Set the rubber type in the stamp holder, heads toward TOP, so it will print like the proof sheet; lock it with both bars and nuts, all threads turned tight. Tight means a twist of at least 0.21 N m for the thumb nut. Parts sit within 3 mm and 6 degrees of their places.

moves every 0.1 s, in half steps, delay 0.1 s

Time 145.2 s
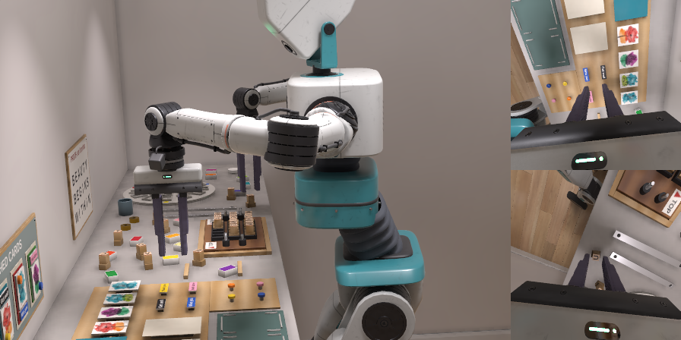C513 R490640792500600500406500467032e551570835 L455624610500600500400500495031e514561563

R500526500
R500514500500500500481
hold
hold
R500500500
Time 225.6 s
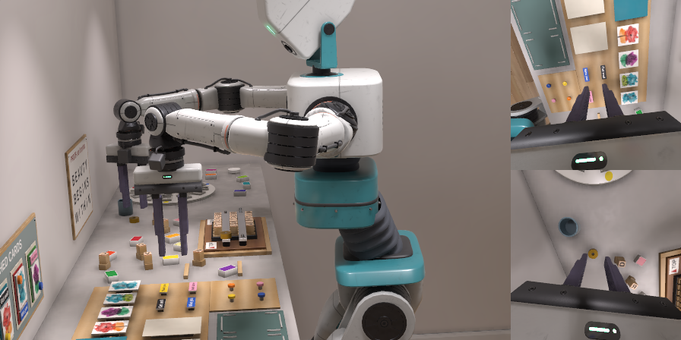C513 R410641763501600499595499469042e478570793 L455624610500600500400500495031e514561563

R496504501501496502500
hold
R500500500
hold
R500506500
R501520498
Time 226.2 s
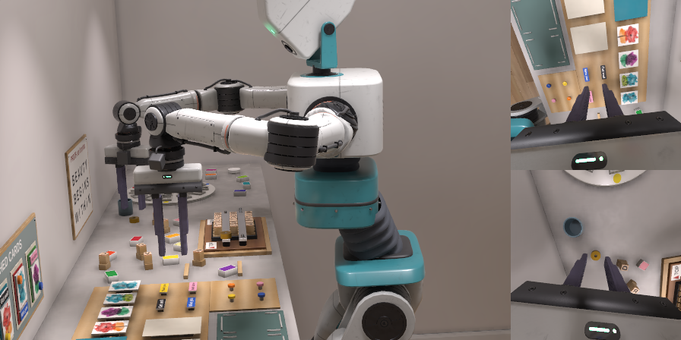C513 R409642763500600500596500472042e478570792 L455624610500600500400500495031e514561563

R501532498
R501538498
R500530500
R500520500
R500510500500498500479
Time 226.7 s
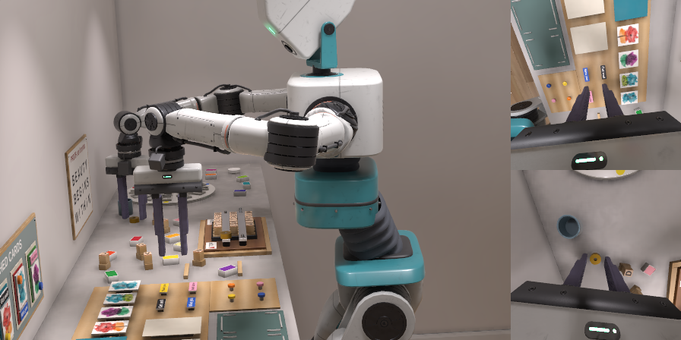C513 R409649763500600500596500472042e478574792 L455624610500600500400500495031e514561563

hold
hold
hold
hold
hold
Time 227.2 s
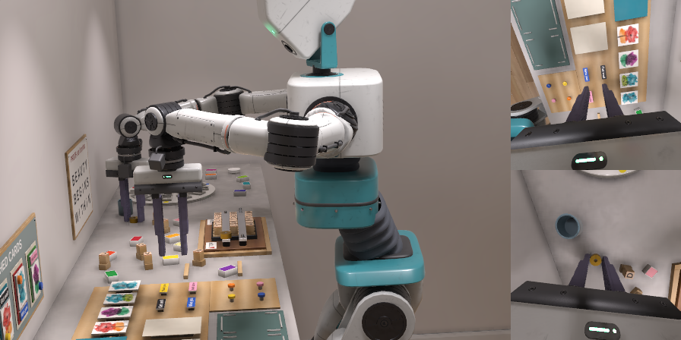C513 R409651763500600500596500473027e478575791 L455624610500600500400500495031e514561563

R500494500
R500488500500500500493
R500468500500500500504
R500442500
R507426498500494500500e503460511
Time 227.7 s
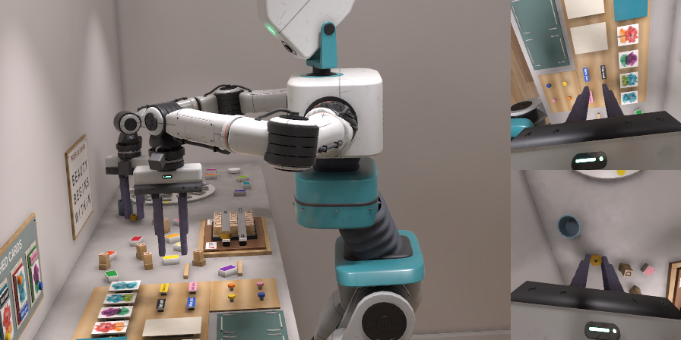C513 R409645763500600500596500473027e478572792 L455624610500600500400500495031e514561563

R523424494500484500500e514456523
R547438489500468500500
R576466483501448498500
R596486479501432498500
R608496476499424498500
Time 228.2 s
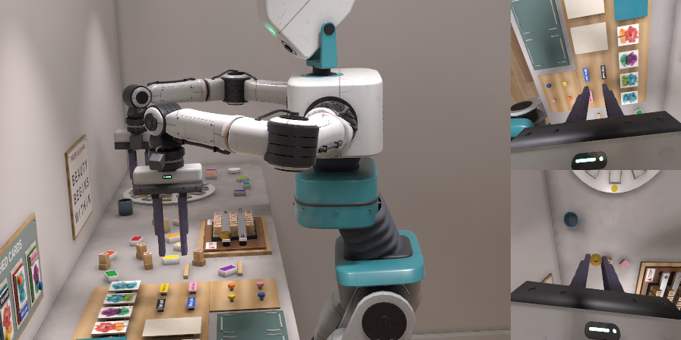C513 R419631761499600501600501497027e483565801 L455624610500600500400500495031e514561563

R612500473499420498500e543498551
R614502474501420498500
R614500474501420498500
R612502473499420496500
R612506473499420496500
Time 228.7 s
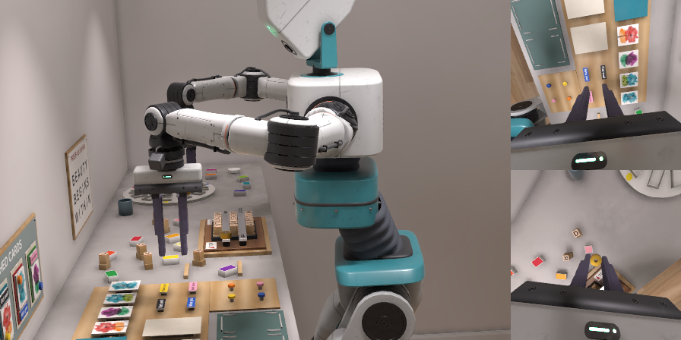C513 R450630754498600501575501567027e495565814 L455624610500600500400500495031e514561563

R612512473499420498500e525500520
R604518475501426498500
R590524479501436498500
R565524484499452498500
R536518490499474498500
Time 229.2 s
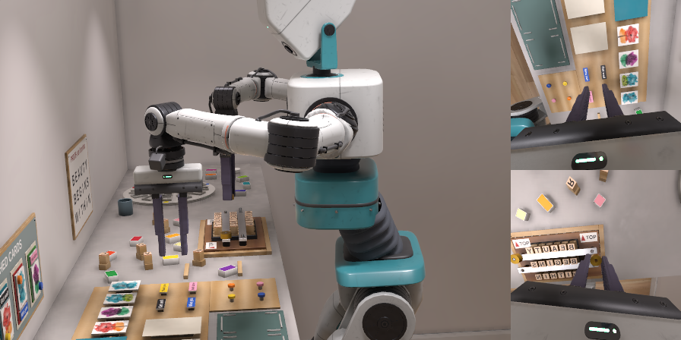C513 R481634747499600500508500600027e501567819 L455624610500600500400500495031e514561563

R516508494501490498500
R505502497501496498500
R500500500
hold
hold
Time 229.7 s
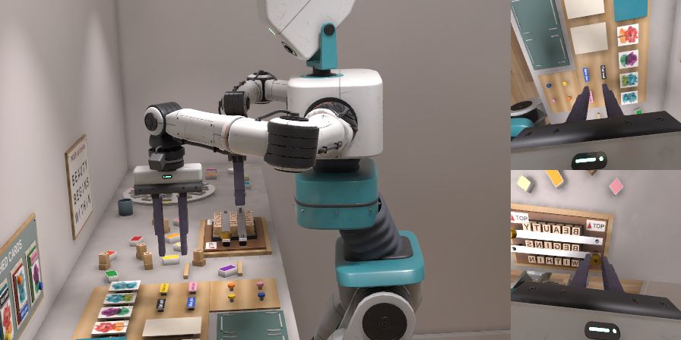C513 R484636746500600500500500600027e500568819 L455624610500600500400500495031e514561563

hold
R500502500
R500504500
R500508500499500502500
R500510500
R500510500
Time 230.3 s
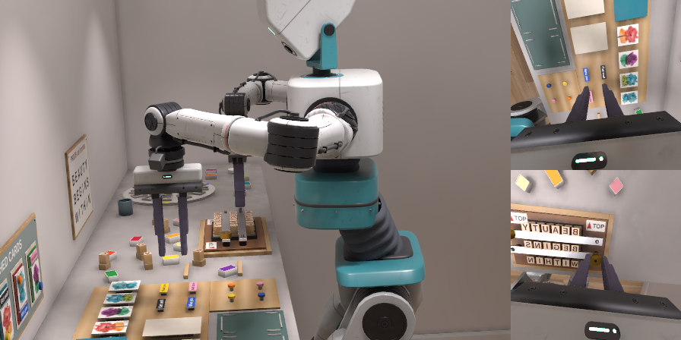C513 R484637746500600500500500600027e501569819 L455624610500600500400500495031e514561563

R500512500
R500512500
R500508500
R500506500
hold
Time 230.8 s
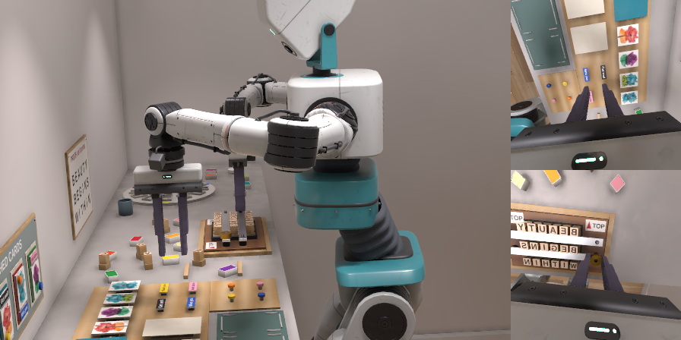C513 R484640746500600500500500600027e501570819 L455624610500600500400500495031e514561563

hold
R500502500500522500500
R498502499501550498500
R498502499499576498500
R498504499500596500500e500502500
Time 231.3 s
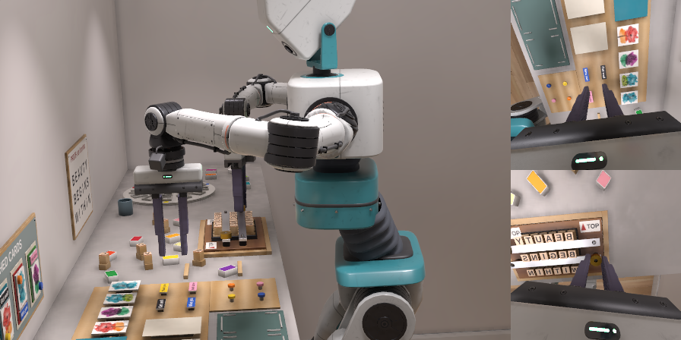C513 R484640746501600500525500597027e500570819 L455624610500600500400500495031e514561563

R498504499500606500500
R500504500500608500500
R500504500500608500500e500498500
R500504500500608500500
R500504500500608500500
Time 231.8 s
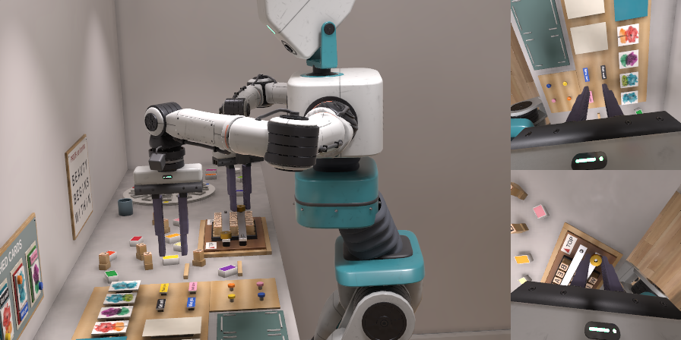C513 R484640746500600499595500530027e501571819 L455624610500600500400500495031e514561563

R500504500500608500500
R500504500500608500500
R500504500500608500500
R500502500500608500500e499498502
R500502500500608500500
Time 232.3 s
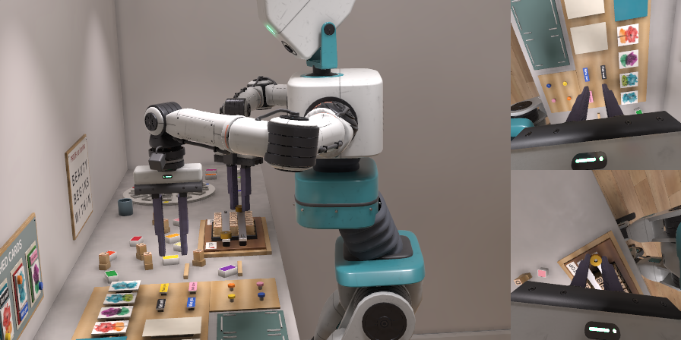C513 R484640746499600500568500426027e501572819 L455624610500600500400500495031e514561563

R500502500500608500500
R502502501498608499500
R502502501498608499500
R502502499500608500500
R501502498500608500500e497502497
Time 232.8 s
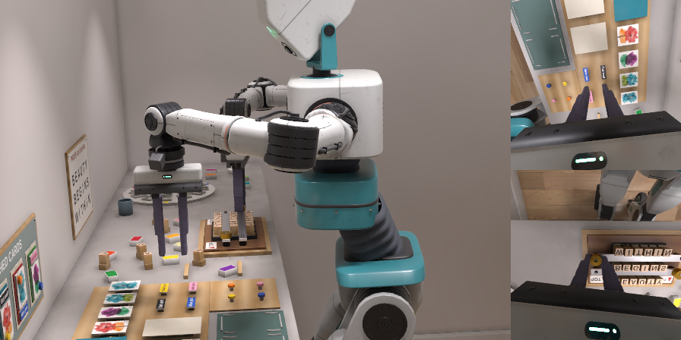C513 R484640746499600501471500404027e500573819 L455624610500600500400500495031e514561563

R501502498498606499500
R501502498498606499500
R501504498498604499510e500502500
R501504498498584499507
R501502498498560499500
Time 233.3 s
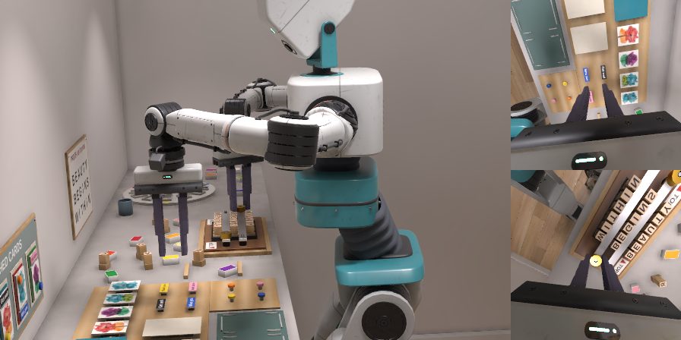C513 R484641746500600501407500463027e500573819 L455624610500600500400500495031e514561563

R501502498500532500500
R500500500500510500500
hold
hold
hold
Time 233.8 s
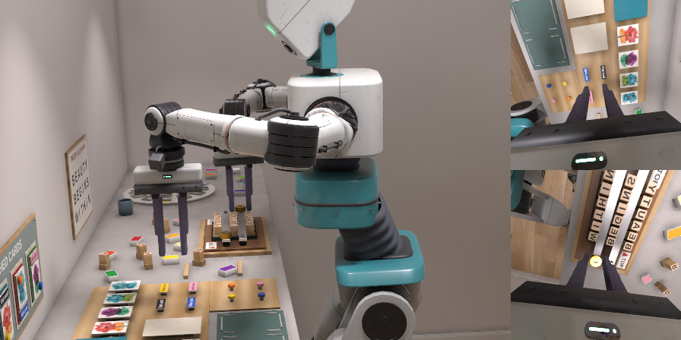C513 R484641746500600500401500483034e500574819 L455624610500600500400500495031e514561563

hold
R500500500500476500500
R500500500500448500500
R500500500500422500500
R500500500500400500500e500494500
R500500500500392500500
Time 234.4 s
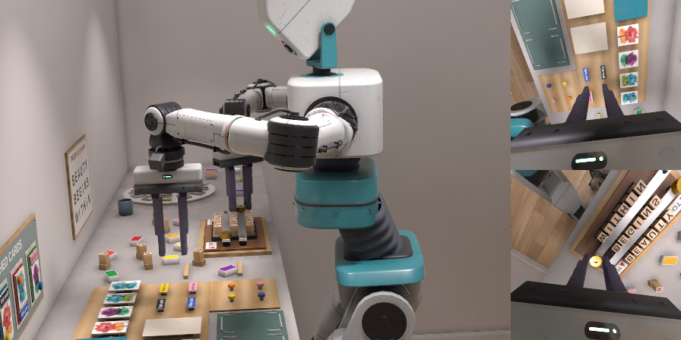C513 R484641746500600500427500432034e500573819 L455624610500600500400500495031e514561563

R500500500500390500500
R500500500500390500500
R500498500500390500500e501494502
R500500500500390500500
R500500500500390500500
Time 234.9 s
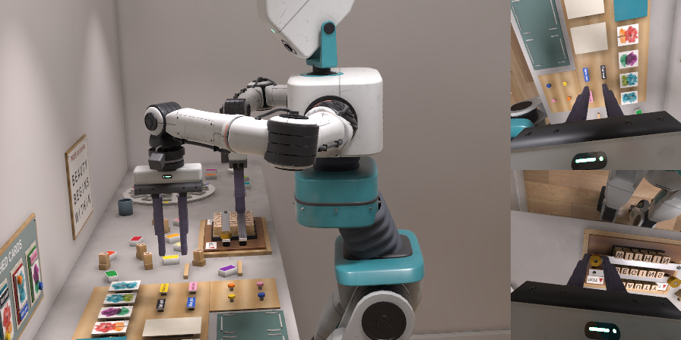C513 R484641746500600500513500401034e501573819 L455624610500600500400500495031e514561563

R500500500500388500500e500494500
R500498500500388500500
R499500502500390500500
R499500502500390500500
R500500500500390500500
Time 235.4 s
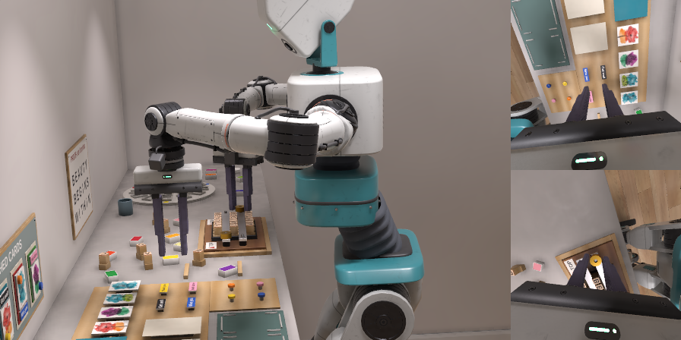C513 R484641746500600499593499464034e501572819 L455624610500600500400500495031e514560563

R500500500499390502500e499492498
R500500500499390502500
R500498500500390500500
R500498500500390500500
R500500500500390500500e497492497
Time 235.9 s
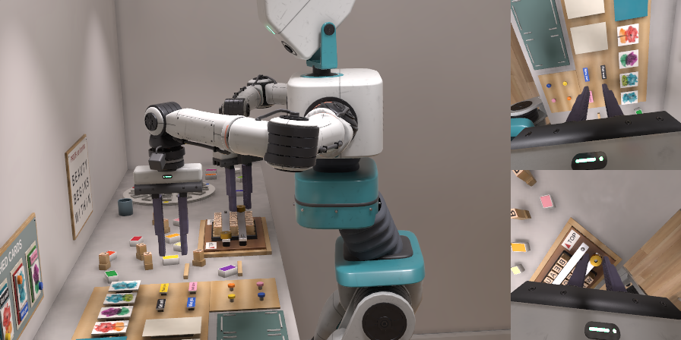C513 R484640746501600500577500564034e501571819 L455624610500600500400500495031e514561563

R500500500500388500500
R500500500500388500500
R500500500499390502500
R500500500499394502487
R500498500500414500500e500494500
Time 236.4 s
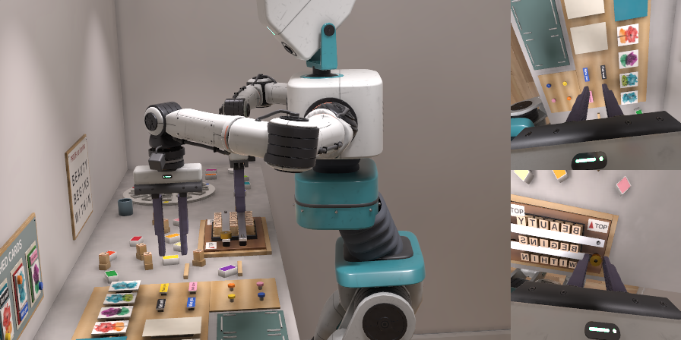C513 R484640746500600500472500596034e501571819 L455624610500600500400500495031e514561563

R500500500500442500500
R500500500500490500500
R500500500500538500500
R500500500500576500494
R500500500500600500500
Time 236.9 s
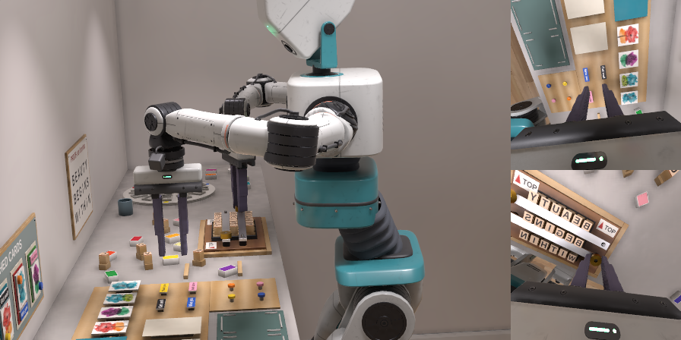C513 R484640746500600500479500598026e500570819 L455624610500600500400500495031e514561563

R500500500500610500500e498494499
R500500500500610500500
R500500500500610500500
R500500500500612500500
R500500500500612500500
